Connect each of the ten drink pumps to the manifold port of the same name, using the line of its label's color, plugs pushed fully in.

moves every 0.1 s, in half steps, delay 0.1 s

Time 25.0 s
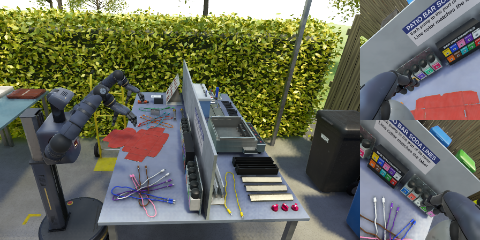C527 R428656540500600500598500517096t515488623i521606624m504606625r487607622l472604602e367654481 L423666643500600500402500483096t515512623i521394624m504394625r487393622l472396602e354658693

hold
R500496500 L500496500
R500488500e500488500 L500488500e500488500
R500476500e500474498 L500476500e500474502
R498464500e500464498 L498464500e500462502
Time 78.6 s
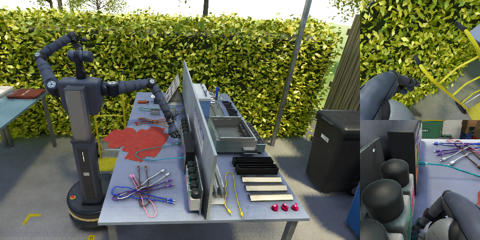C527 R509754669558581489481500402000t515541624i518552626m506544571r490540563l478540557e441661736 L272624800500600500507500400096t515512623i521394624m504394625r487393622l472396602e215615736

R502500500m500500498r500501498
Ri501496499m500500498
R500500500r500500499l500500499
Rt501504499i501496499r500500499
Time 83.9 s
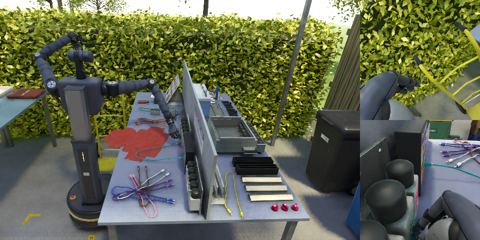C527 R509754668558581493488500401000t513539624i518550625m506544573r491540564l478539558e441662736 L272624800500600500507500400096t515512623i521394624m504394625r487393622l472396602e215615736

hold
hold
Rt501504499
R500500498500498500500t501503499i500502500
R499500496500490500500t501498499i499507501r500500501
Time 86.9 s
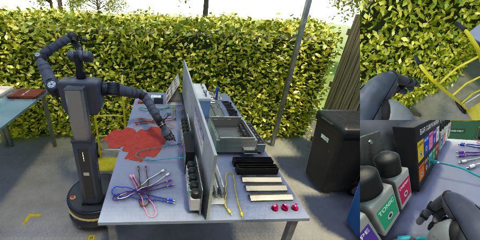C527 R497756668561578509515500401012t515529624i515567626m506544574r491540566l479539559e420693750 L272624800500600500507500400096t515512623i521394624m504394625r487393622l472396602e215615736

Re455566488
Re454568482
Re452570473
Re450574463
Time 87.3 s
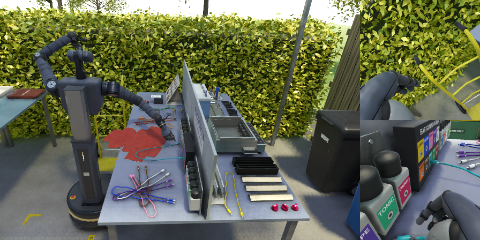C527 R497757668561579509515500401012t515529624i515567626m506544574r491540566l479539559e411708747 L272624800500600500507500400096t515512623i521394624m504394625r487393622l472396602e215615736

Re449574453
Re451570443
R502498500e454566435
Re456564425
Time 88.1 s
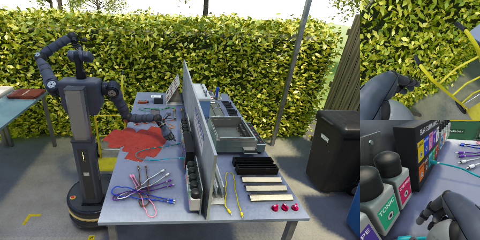C527 R497756668561579509514500401012t515529624i515567626m506544574r491540566l479539559e391736719 L272624800500600500507500400096t515512623i521394624m504394625r487393622l472396602e215615736

Re487518437
hold
hold
R504506501500490500500
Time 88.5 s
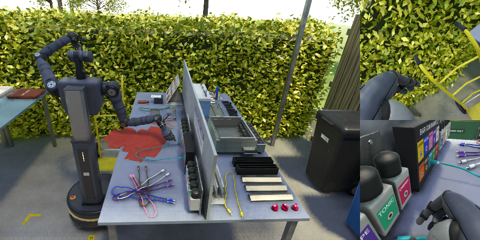C527 R497757668561579509515500401012t515529624i515567626m506544574r491540566l479539559e388741705 L272624800500600500507500400096t515512623i521394624m504394625r487393622l472396602e215615736

R511512498502480500500
R515516495502474502500
R517520495502468502500
R517522497502468500500
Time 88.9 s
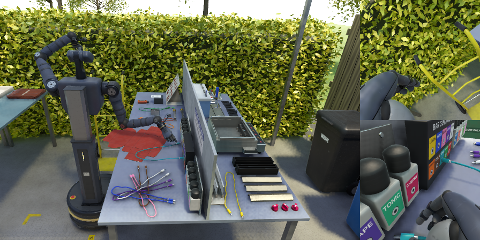C527 R500759668558579519530501405012t515529624i515567626m506544574r491540566l479539559e387742700 L272624800500600500507500400096t515512623i521394624m504394625r487393622l472396602e215615736

R514520498502470500500
R510522500502480500500
R504522499502490500500
R500524498
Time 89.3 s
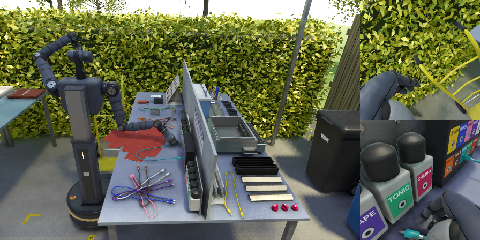C527 R502765668553579531547503412012t515529624i515567626m506544574r491540566l479539559e387742689 L272624800500600500507500400096t515512623i521394624m504394625r487393622l472396602e215615736

R500522500
R500514502
hold
Ri500499499
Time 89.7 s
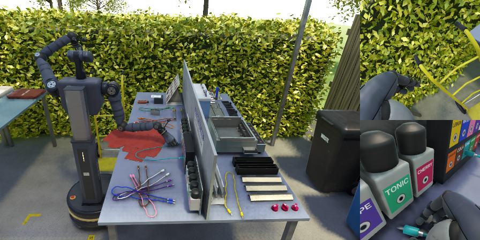C527 R502768668553579531548502412012t515529624i515567626m506544574r491540566l479539559e386742688 L272624800500600500507500400096t515512623i521394624m504394625r487393622l472396602e215615736

hold
Rt500503500i500495499
R500504500t500504500i500497500
hold
Rt500503500i500498500
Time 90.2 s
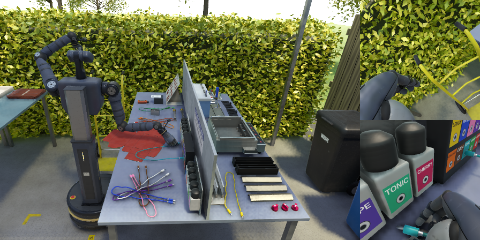C527 R502768668553579531548502412008t515531624i516565625m506544574r491540566l479539559e386742688 L272624800500600500507500400096t515512623i521394624m504394625r487393622l472396602e215615736

Rt500503500i500497500
Rt500503500
Rt499503500
R500504502t500503500i500497500
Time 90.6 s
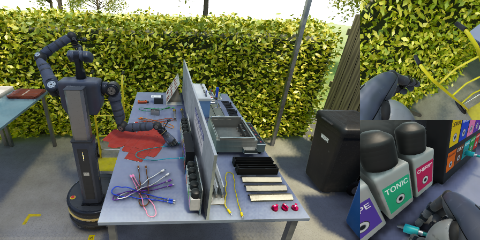C527 R502768668553579531548502412004t516534624i516563626m506544574r491540566l479539559e386742688 L272624800500600500507500400096t515512623i521394624m504394625r487393622l472396602e215615736

Rt500501500i500496500
Rt500499500i500495500
Rt500511496i501488496m500500499r500500499l500500499
Rt502525490i503477489m500500497r500500497l500500497
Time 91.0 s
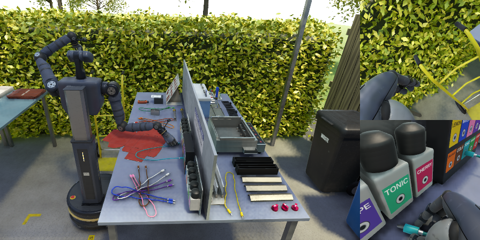C527 R502768668553579531548502412003t515534624i516561626m506544574r491540566l479539559e386742688 L272624800500600500507500400096t515512623i521394624m504394625r487393622l472396602e215615736

Rt504535483i506469483
Rm500500497r500500497
Rm500500497r499500497l501501498
Rm500500497l501501498
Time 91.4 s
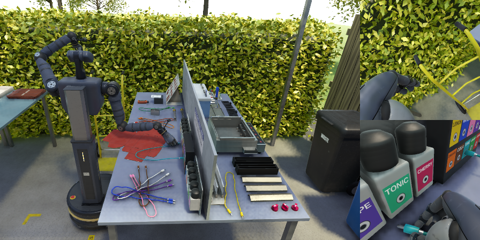C527 R502768668553579531548503412000t515537624i516559625m506544571r491540563l479539557e386742688 L272624800500600500507500400096t515512623i521394624m504394625r487393622l472396602e215615736

Rm500500497r500500497l501501498
R498502502i506469484m500500497r500501497l500500498
R484492501
R470478499500504500500t504532484m500500497r500501497l500500498
R476468500498516500500t504529486i505472486m500500497l500501498e490502525
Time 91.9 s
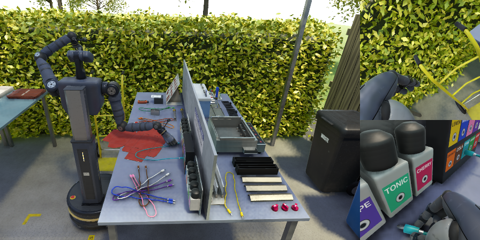C527 R501767668553579531548503412000t515537624i516559625m506544567r490541559l479540554e385743688 L272624800500600500507500400096t515512623i521394624m504394625r487393622l472396602e215615736

R488468500498526502500t505522491i503480491r500501498l500501498
R500468502498532502500t506521491m500500497
R504470503498534502500t506515495i502487495m500501498r499501499l500501499
R504470503498534502500t505518493i503483494r499501499
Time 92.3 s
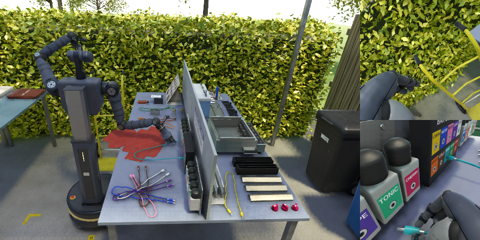C527 R498760668557580521532502405000t513537624i516559625m506544564r490542556l478541551e385742697 L272624800500600500507500400096t515512623i521394624m504394625r487393622l472396602e215615736

R502470500498532502500t505522491i503480492
R502474500498528502500t504519493i503483494r500501499
R502480500498522502500t504515495i503486495
Rr500501500
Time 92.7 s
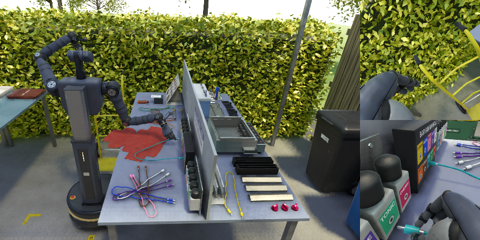C527 R498754667559580505508501400000t514537624i516560625m506545562r490543556l478542551e392739708 L272624800500600500507500400096t515512623i521394624m504394625r487393622l472396602e215615736

R500498500
hold
hold
R512500500500506500500
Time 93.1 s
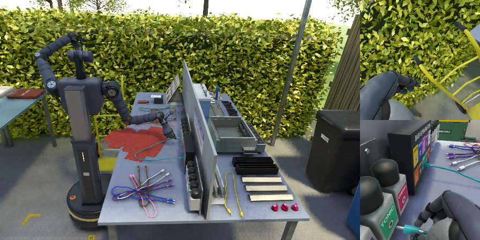C527 R498753667559581502504500400001t515537624i517560625m506545562r490543556l478542551e393739710 L272624800500600500507500400096t515512623i521394624m504394625r487393622l472396602e215615736

R524502500502510500500
R528500501
R526500502
hold
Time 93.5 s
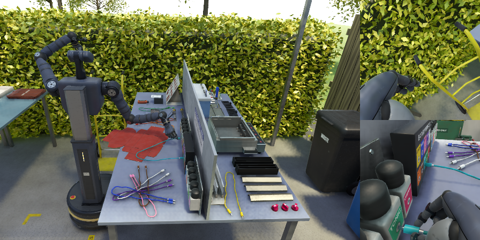C527 R502753667559581500499501400001t515537624i517560625m506545562r490543556l478542551e398737711 L272624800500600500507500400096t515512623i521394624m504394625r487393622l472396602e215615736

R508498501t506518493i502482493
Rt506521491i502479491
Rt507524489i504476489
Rt507528487i505473487
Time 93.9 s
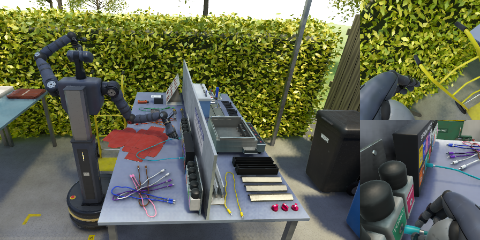C527 R504753667559581500499501400000t514538624i515560625m506545562r490543556l478542551e400736711 L272624800500600500507500400096t515512623i521394624m504394625r487393622l472396602e215615736

Rt507530485i506471486
Rt508532484i507469484
R504500501i506469484
R506500501
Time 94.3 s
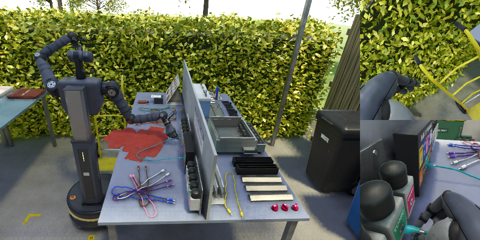C527 R504753667559581500499501400000t514538623i516559625m506545562r490543556l478542551e400736711 L272624800500600500507500400096t515512623i521394624m504394625r487393622l472396602e215615736

R506500501t508531484
hold
hold
R500506500500498500500t506523490i504477490
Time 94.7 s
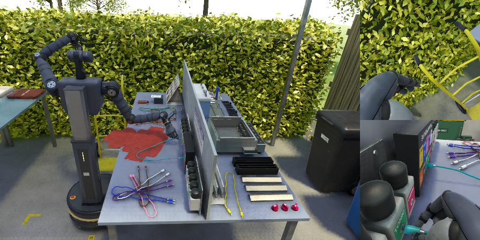C527 R504753667559581500499501400000t514538623i516560625m506545562r490543556l478542551e400736711 L272624800500600500507500400096t515512623i521394624m504394625r487393622l472396602e215615736

R496510499500496500500t502507498i501493498
R496508499t499499500i499501500
Rt498498500i497502500
hold
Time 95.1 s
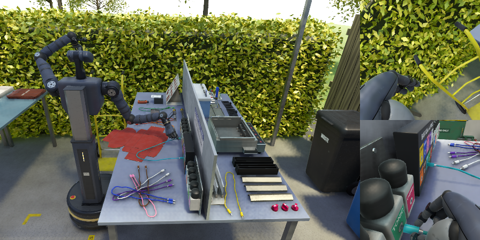C527 R504754667559581501501501400002t515536624i516561626m506545562r490543556l478542551e399737710 L272624800500600500507500400096t515512623i521394624m504394625r487393622l472396602e215615736

R498504500
Ri499499499
hold
Rt501503499i500495498m500498512r500497510l501497509
Rt502512496i502487496m500498509r500497508l501498507
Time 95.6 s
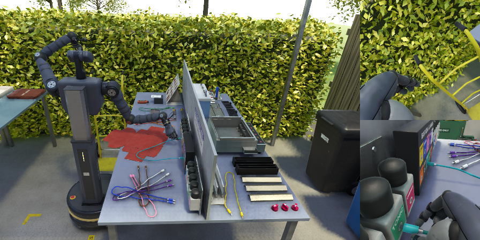C527 R504754667559581501501501400003t514535624i515563625m506545562r490543556l478542551e399737710 L272624800500600500507500400096t515512623i521394624m504394625r487393622l472396602e215615736

Rt502515495i503484495m500499504r500499503l501499502
Rm500500497
hold
R504498503500506500500m500500497r500501497l500501498e508496499
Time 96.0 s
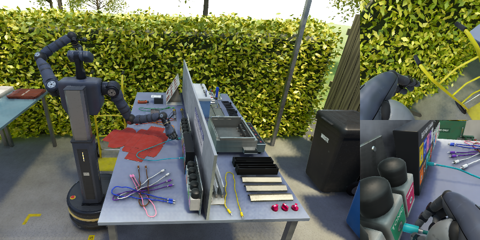C527 R504755667559581501501501400000t515537623i516561625m506543569r490541561l479540555e399737710 L272624800500600500507500400096t515512623i521394624m504394625r487393622l472396602e215615736

R511496506500514500500m500500497l500501498
R517496509500520500500t502515494i502484494m500500497r500501497
R521498510500522500500t504519493i503481493m500501498r500501497l500501498
R525500510498516498500t505521492i504477491m500501498
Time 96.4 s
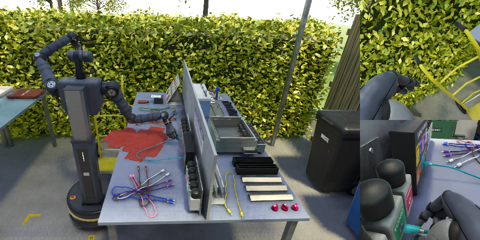C527 R504754668558581496491501400000t513538623i516561625m507543565r490542558l478541553e402735712 L272624800500600500507500400096t515512623i521394624m504394625r487393622l472396602e215615736

R525500510498510498500t507523490i505473488
R523500508t509524489i503469485m500501499l500500499
R523500510500500498500t511525488i500466482
R519504509t514525488
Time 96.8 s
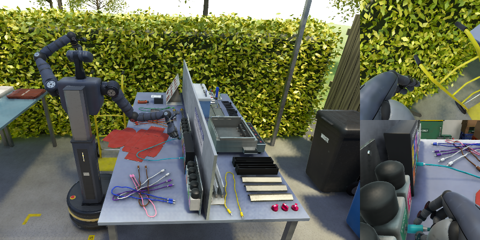C527 R506754668557581489481500402000t508542621i517562625m507544563r490543556l478542551e406732714 L272624800500600500507500400096t515512623i521394624m504394625r487393622l472396602e215615736

Rt516525488i506467484
hold
hold
R518504511
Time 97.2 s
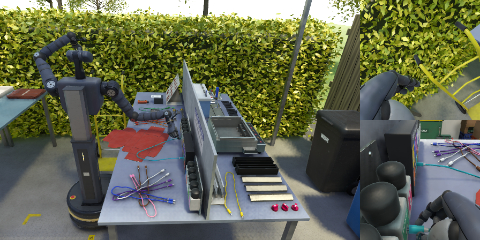C527 R507754669557581489481500402000t507542621i516562625m507545563r490543556l478542551e407732714 L271624799500600500507500400096t515512623i521394624m504394625r487393622l472396602e215615736

R520502514500500500500t517525488
R520502512t511525487i506466483
R521504510502498498500
hold
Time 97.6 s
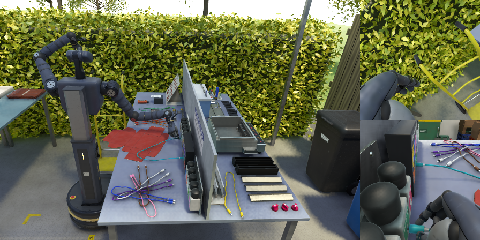C527 R507753669557581487479499402000t507543621i515563626m507545563r490543556l478542551e408732715 L271624799500600500507500400096t515512623i521394624m504394625r487393622l472396602e215615736

R519504509
hold
hold
R500504500500486498500t512522489
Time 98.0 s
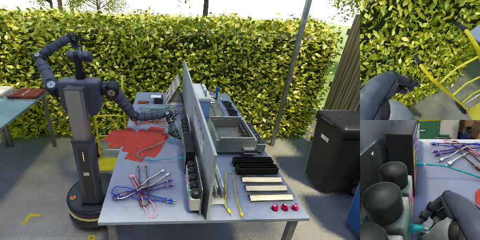C527 R508753669557581488479500402000t507544620i516564626m507545563r490543556l478542551e408731715 L272624799500600500507500400096t515512623i521394624m504394625r487393622l472396602e215615736

R489506492500476498500t511522490i505466484
R491506492500482500500
Rt508523489i504469485
R502504502500500500500
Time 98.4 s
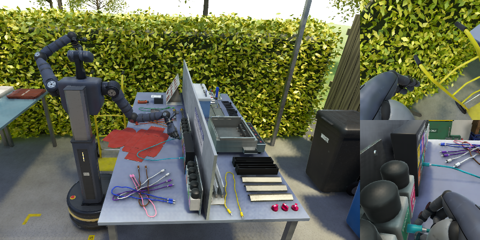C527 R507754669559581494490500401000t510541622i517562626m507545563r490543556l478542551e404734713 L272624800500600500507500400096t515512623i521394624m504394625r487393622l472396602e215615736

R509504506500502500500t507525487i504471486
hold
hold
hold
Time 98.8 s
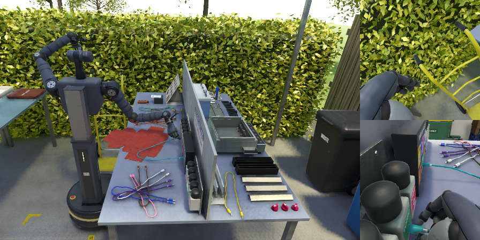C527 R507753669559581493489500401000t508541621i516562625m507545563r490543556l478542551e405733713 L272624800500600500507500400096t515512623i521394624m504394625r487393622l472396602e215615736

Rt508524489
Rt506518493i504477491
R504504499502492500500t502506498i501492498
R501504494502484500500t500499500i500501500
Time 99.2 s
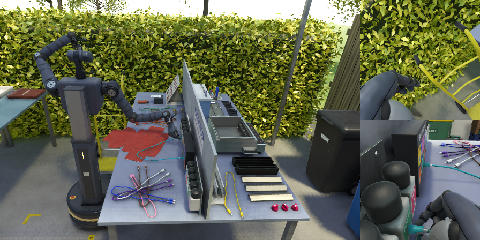C527 R507753668559581494490500401000t507541621i515562625m507545563r490543556l478542551e405733713 L272624800500600500507500400096t515512623i521394624m504394625r487393622l472396602e215615736

R499504492500482500500t501498500i500502500
R500502490500482502500t500498500i500503500
R499502492t500499500i500503500
R501502496500496500500t500500499i500502500
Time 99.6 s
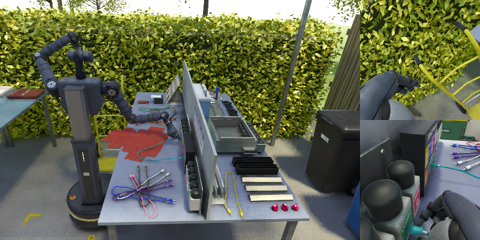C527 R507753668558581502502501400004t508536622i515565626m507545563r490543556l478542551e402735710 L272624800500600500507500400096t515512623i521394624m504394625r487393622l472396602e215615736

R500502498i500499500
hold
R498498498
R482482497
R468464496t500503499
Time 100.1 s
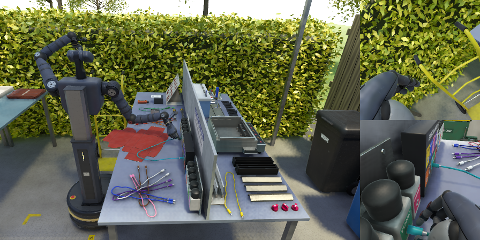C527 R507753667558581502503501400005t508535622i515565626m507545563r490543556l478542551e402736710 L272624800500600500507500400096t515512623i521394624m504394625r487393622l472396602e215615736

R462454497t500501500m500500501
R462458499t503496502m500501504r500498503l500499501
R478474500t505494503m500500505r500498506l501498505e488504498
Rt506494503m500497506r500499505l501499504e497504493
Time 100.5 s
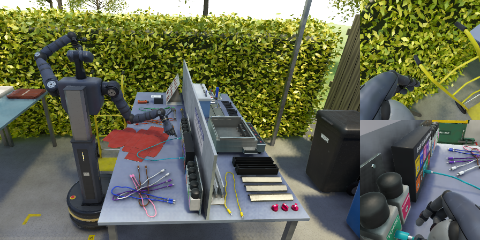C527 R499745667559581502503501400004t508536622i515565626m507545564r490542556l478541551e398737712 L272624800500600500507500400096t515512623i521394624m504394625r487393622l472396602e215615736

Rm500499506r500500503l501498504
Rr500500502l501498503
R500500500t501499500m500499503r500500502l500500502
Rt500495501i500506501m499499505r500500502
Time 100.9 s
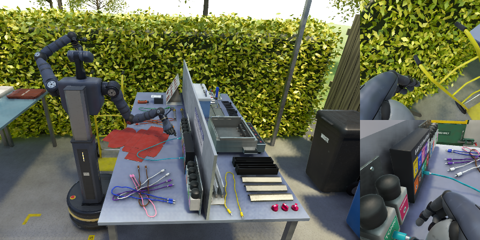C527 R499744667558581502503501400009t514530625i515565626m507544571r490541562l479539556e398737711 L272624800500600500507500400096t515512623i521394624m504394625r487393622l472396602e215615736

Rt500483502i501518502m499501521r500500502
Rt500469501i504531501m498523544r500500502l500500501
Rt501465498i506533498m499555547r500500502l500500502
Rt501473496i506524496m501555531
